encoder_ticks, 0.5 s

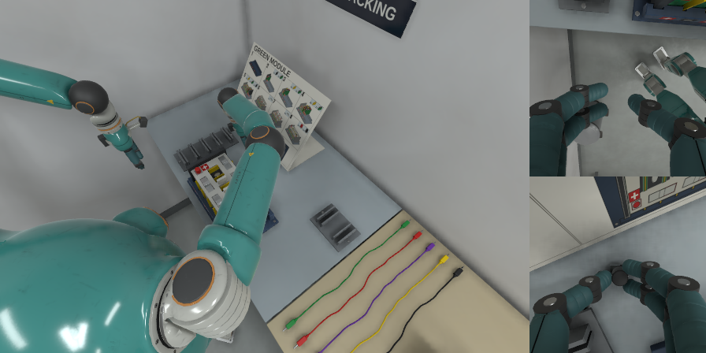R joints 91 29 -89 50 -95 77 17, 618 -165 25, 9 -20 -98, -91 -41 0, 10, tips 0 -14 146, 12 13 147, -12 13 147. L joints 126 60 -108 121 -68 65 -59, 368 122 186, 0 0 -100, -70 -71 0, 20, tips 0 19 146, 12 -18 147, -12 -18 146. Torso joints 477. Base. Camera 0 -336 770, 53 10 -84, 15 -99 -2
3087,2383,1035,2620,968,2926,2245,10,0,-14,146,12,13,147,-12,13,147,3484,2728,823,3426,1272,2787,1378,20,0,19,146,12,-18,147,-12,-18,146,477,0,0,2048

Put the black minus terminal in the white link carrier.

3172,2554,1067,2928,1032,3040,2525,0,0,-4,142,12,4,144,-12,7,144,3483,2727,822,3426,1272,2787,1377,20,0,19,146,12,-18,147,-12,-18,146,478,0,0,2048
